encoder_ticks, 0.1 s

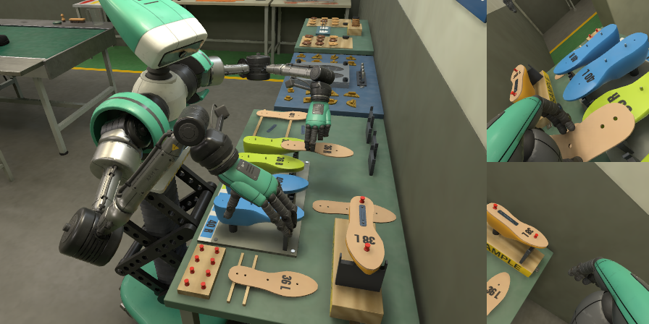R joints 31 71 21 112 75 -102 15, 429 -430 333, 0 0 -100, 100 0 0, 96, tips 15 -12 123, 21 106 124, 4 106 125, -13 107 122, -28 104 102. L joints 84 49 -69 96 109 -75 -46, 494 112 179, 0 -1 -100, -1 100 -1, 37, tips 14 -19 124, 23 -69 125, 6 -73 125, -10 -43 56, -22 -42 51. Torso joints 235. Base. Camera 530 -924 802, -20 80 -56, 97 23 -3
2403,2858,2281,3325,2903,883,2220,96,15,-12,123,21,106,124,4,106,125,-13,107,122,-28,104,102,3004,2606,1264,3140,3284,1200,1522,37,14,-19,124,23,-69,125,6,-73,125,-10,-43,56,-22,-42,51,235,0,0,2048

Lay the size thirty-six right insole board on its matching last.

2403,2858,2281,3325,2902,884,2219,96,15,-12,123,21,106,124,4,106,125,-13,107,122,-28,104,102,2993,2655,1277,3280,3275,1225,1615,22,19,-58,110,22,-52,119,5,-53,117,-11,-43,56,-21,-41,52,235,0,0,2048
